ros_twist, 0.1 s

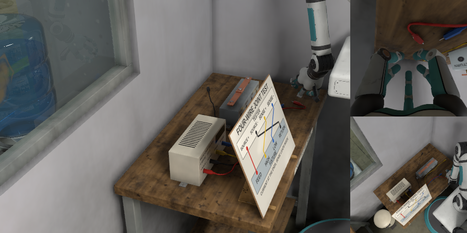R 327 -284 73, 34 -55 -76, 81 -24 54, 42, tips 0 -29 147, 28 -9 146, 17 23 147, -17 23 146, -27 -9 147. Base. Camera -12 1611 1069, 38 -77 -51, -91 -42 -5

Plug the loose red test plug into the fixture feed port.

twist: {linear: {x: 0.018, y: 0.021, z: -0.003}, angular: {x: 0.07, y: -0.06, z: 0.72}}
gripper: {position: 0.042}
thumb: {thumb_x: 0.000, thumb_y: 0.000, thumb_z: 0.000}
index: {index_x: 0.000, index_y: 0.000, index_z: 0.000}
middle: {middle_x: 0.000, middle_y: 0.000, middle_z: 0.000}
ring: {ring_x: 0.000, ring_y: 0.000, ring_z: 0.000}
little: {little_x: 0.000, little_y: 0.000, little_z: 0.000}
cmd_vel: {linear: {x: 0.000, y: 0.000}, angular: {z: 0.00}}
